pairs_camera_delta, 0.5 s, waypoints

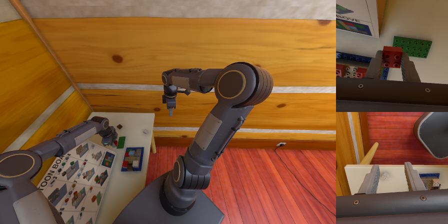R 14 -5 675, 0 68 73, 7 73 -68, 43. L -359 209 751, 0 67 74, -14 -73 67, 30. Base. Camera 1525, 0 -68 -73

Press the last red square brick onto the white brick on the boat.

R: position x=+0 y=+0 z=+0 rotation rx=+0.1 ry=+0.0 rz=+0.0 | L: position x=+84 y=+34 z=-57 rotation rx=+0.0 ry=-31.0 rz=-33.9 grip=-30 | base forward=+0 left=+0 turn_left=+0.0
